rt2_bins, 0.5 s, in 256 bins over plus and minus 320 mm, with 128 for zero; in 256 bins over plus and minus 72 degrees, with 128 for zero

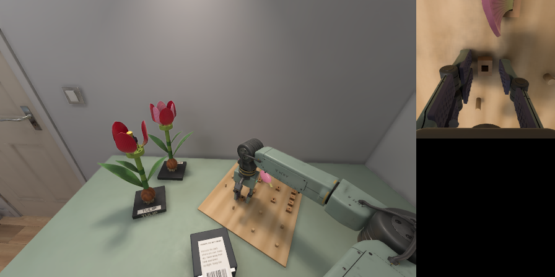R 708 -16 28, 0 -1 -100, -36 -93 1, 35. Base. Head 14 31. Camera 243 22 591, 83 21 -52, 24 -97 0

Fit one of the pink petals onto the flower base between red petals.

0 128 128 128 128 128 128 235 128 128 128 128 128
